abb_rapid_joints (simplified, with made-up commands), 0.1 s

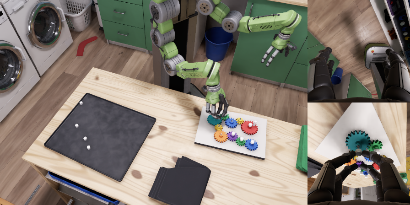R joints -3 -7 35 102 129 136 39, 527 -175 83, 39 2 -92, -5 100 0, 13, tips 18 -14 146, 18 15 146, -18 10 145, -18 -10 145. L joints 26 -34 89 63 71 -161 136, 397 350 97, 0 0 -100, 0 -100 0, 126, tips 18 74 147, 18 -74 147, -18 -74 147, -18 74 147. Torso joints 641. Base. Camera 1037 -808 1148, -55 30 -78, 52 85 -4
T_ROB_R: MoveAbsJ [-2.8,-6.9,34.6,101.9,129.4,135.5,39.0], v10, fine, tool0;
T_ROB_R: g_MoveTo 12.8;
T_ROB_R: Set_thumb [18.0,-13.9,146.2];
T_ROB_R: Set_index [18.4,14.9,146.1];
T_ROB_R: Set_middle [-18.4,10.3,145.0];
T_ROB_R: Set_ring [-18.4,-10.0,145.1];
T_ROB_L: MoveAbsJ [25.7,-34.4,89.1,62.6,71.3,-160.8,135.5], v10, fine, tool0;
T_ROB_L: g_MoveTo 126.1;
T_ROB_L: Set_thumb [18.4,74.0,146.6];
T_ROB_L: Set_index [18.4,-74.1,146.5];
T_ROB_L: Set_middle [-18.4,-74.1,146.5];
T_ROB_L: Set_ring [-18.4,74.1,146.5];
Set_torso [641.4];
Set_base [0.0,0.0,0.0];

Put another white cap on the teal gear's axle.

T_ROB_R: MoveAbsJ [-2.7,-6.7,33.8,101.9,130.2,134.4,39.7], v40, fine, tool0;
T_ROB_R: g_MoveTo 0.0;
T_ROB_R: Set_thumb [18.0,-12.3,145.6];
T_ROB_R: Set_index [18.4,11.8,145.9];
T_ROB_R: Set_middle [-18.4,9.9,144.9];
T_ROB_R: Set_ring [-18.4,-9.7,144.9];
Set_base [0.0,0.1,0.0];
